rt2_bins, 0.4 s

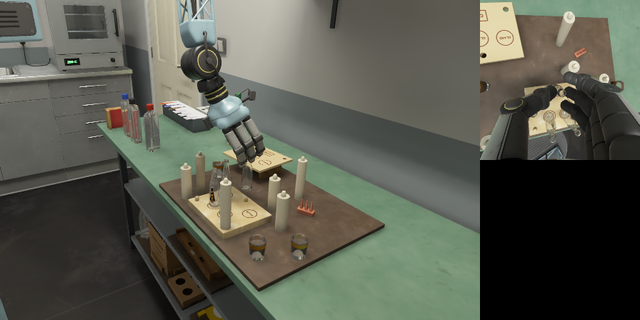R 555 -357 181, 28 -35 -89, -51 -84 17, 11, tips 0 -18 175, 30 14 177, 0 17 178, -30 12 177. Base. Camera -187 -835 550, 76 51 -40, 57 -82 2

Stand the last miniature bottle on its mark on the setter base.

0 87 95 120 128 129 121 255 128 128 128 128 128 128 128 128 128 128 128 128 128 128 128
